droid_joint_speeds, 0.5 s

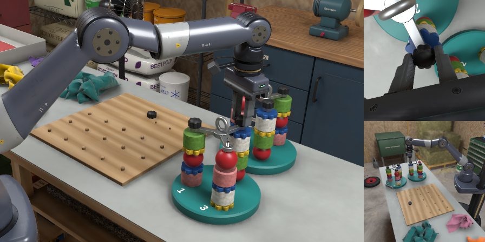R joints 8 56 30 0 93 168, 679 -83 210, 0 0 -100, -7 100 0, 31. Torso joints 521. Base. Camera 49 -909 719, 43 78 -45, 88 -47 4

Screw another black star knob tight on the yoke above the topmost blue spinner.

[0.01, 0.00, 0.00, 0.01, 0.00, -0.03, 0.60, 0.000, 0.000, 0.000, 0.000]
